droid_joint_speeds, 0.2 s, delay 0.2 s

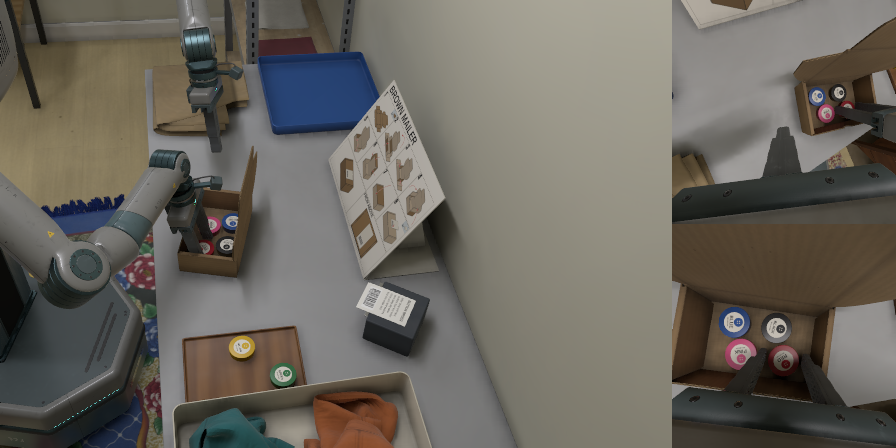R joints 52 23 -85 104 40 -86 80, 539 -46 807, 23 0 -97, 1 -100 0, 64. L joints 70 52 -96 121 63 -61 73, 523 194 911, 17 -26 -95, -2 -97 26, 0. Torso joints 820. Base. Camera 837 -1083 2092, 0 67 -74, 99 9 9

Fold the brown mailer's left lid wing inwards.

[-0.02, -0.01, -0.08, -0.12, -0.04, 0.13, -0.01, 0.50, 0.10, -0.31, 0.03, -0.91, 0.89, 0.16, -0.83, 1.00, 0.004, 0.000, 0.000, 0.00]
